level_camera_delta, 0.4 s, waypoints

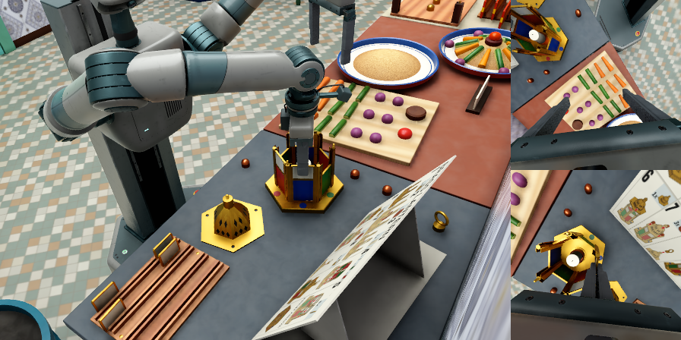R 56 676 741, 0 100 0, -12 0 -99, 4. L 156 553 1078, 0 100 0, -48 0 88, 128. Base. Camera 794, -5 67 74, 100 8 0

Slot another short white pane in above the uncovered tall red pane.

R500490499500500500510 L500500500 B500500500
